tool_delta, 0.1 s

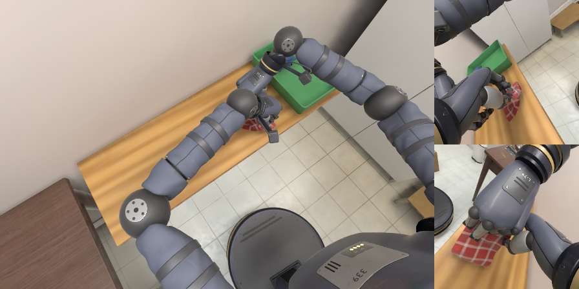R 103 637 373, 0 100 0, -82 0 -57, 0, tips 17 43 122, 24 58 125, 7 57 124, -10 43 56, -22 42 51. L 147 637 310, 0 100 0, -82 0 -57, 0, tips 15 -43 123, 24 -54 125, 6 -54 124, -10 -43 56, -22 -42 51. Base. Camera 751, -1 94 34, 100 1 0

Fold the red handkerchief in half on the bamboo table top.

R505496462500500500500t502519491i497487494m499488494r500500501l501499500 L505496462500500500500t501489495i498506498m500506497r500500500l501501500 B500500500
